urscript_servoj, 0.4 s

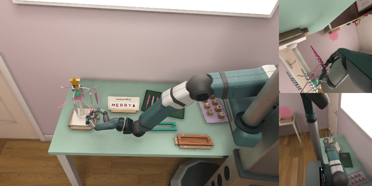R joints -93 94 56 -75 -108, 59 770 144, 54 75 39, -79 61 -9, 1, tips 18 35 107, 18 58 107, 6 44 67. Torso joints 740. Base. Camera -490 537 872, 69 2 -72, 9 -99 6
servoj([-1.6197, 1.6492, 0.9768, -1.3161, -1.8896])
rq_move(251)
set_thumb([0.018, 0.035, 0.107])
set_index([0.018, 0.058, 0.107])
set_middle([0.006, 0.044, 0.067])
set_torso([0.740])
set_base([0.000, 0.000, 0.0000])

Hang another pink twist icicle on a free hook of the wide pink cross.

rq_move(235)
set_thumb([0.018, 0.031, 0.108])
set_index([0.017, 0.062, 0.107])
set_base([0.000, 0.000, 0.0003])
